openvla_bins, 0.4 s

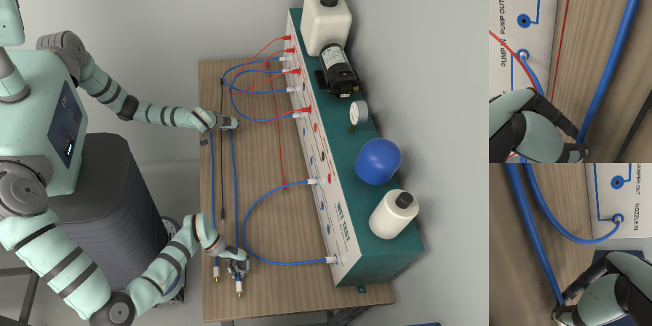R -16 327 978, 8 94 34, 100 -9 0, 1, tips 12 28 105, 13 47 106, 6 37 58. L -53 -143 1303, -1 0 100, -100 9 -1, 1, tips 12 -28 105, 13 -47 106, 6 -36 59. Base. Camera 1011, 0 -57 -82

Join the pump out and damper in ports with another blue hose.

119 109 107 128 128 128 0 128 130 127 128 127 127 128 128 127 119 115 102 128 128 128 0 128 126 127 129 130 127 128 128 126 128 128 128
